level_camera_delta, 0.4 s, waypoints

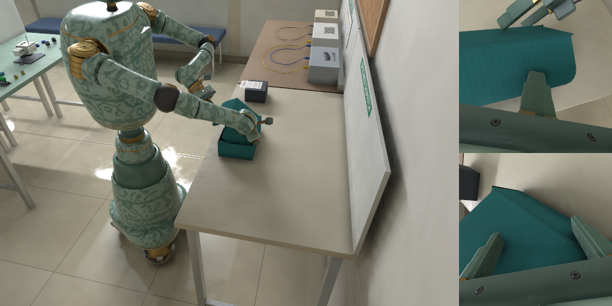R 85 816 1143, 20 70 69, 38 59 -71, 92. L -68 757 1198, 63 61 -49, -62 0 -79, 0. Base. Camera 919, -1 63 78, 100 2 0

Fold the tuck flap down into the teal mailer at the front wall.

R496498498 L510521497496501495500 B500500500
